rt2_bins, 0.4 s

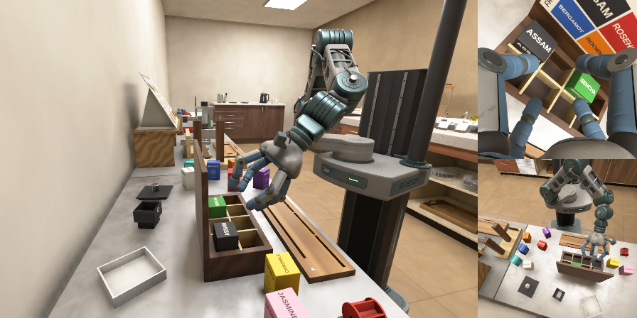R 598 97 145, 65 -21 -73, -30 -95 1, 68, tips 0 -43 157, 43 0 157, 0 44 157, -44 0 157. Camera 870 507 376, -49 -82 -28, -86 51 2

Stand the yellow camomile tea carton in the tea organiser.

0 127 198 131 122 107 127 146 128 128 128 128 128 128 128 128 128 128 128 128
